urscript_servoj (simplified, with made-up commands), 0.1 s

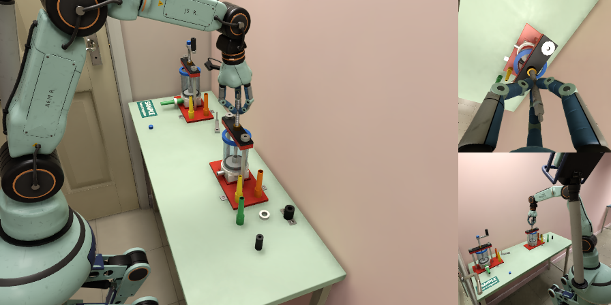R joints -10 8 88 -3 64 8, 502 78 263, 13 1 -99, 99 4 13, 6, tips 0 -11 146, 10 6 146, -10 6 146. Torso joints 107. Base. Camera 158 -691 741, 31 73 -60, 93 -36 3
servoj([-0.1700, 0.1450, 1.5328, -0.0490, 1.1209, 0.1406])
rq_move(244)
set_thumb([0.000, -0.011, 0.146])
set_index([0.010, 0.006, 0.146])
set_middle([-0.010, 0.006, 0.146])
set_torso([0.107])
set_base([0.000, 0.000, 0.0000])

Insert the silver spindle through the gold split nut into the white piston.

servoj([-0.1695, 0.1477, 1.5439, -0.0491, 1.1062, 0.1411])
rq_move(238)
set_thumb([0.000, 0.006, 0.136])
set_index([-0.013, -0.009, 0.128])
set_middle([0.013, -0.007, 0.129])
